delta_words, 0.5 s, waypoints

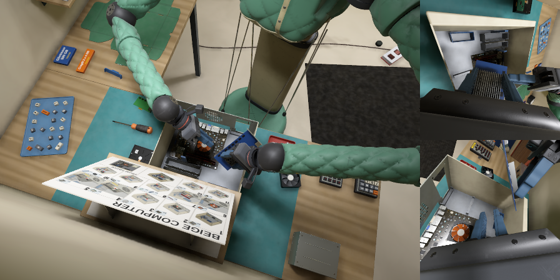R -11 913 346, 69 65 -32, 12 -53 -84, 17. L 61 896 268, -54 81 20, -66 -57 49, 52. Base. Camera 1138, -1 93 36, 100 1 0

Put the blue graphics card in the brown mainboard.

R right 5 up 19 away 2 tipnear 4 ccw 4 tipright 5 L left 19 down 53 away 22 tipaway 7 ccw 9 tipright 3 close 10 B500500500
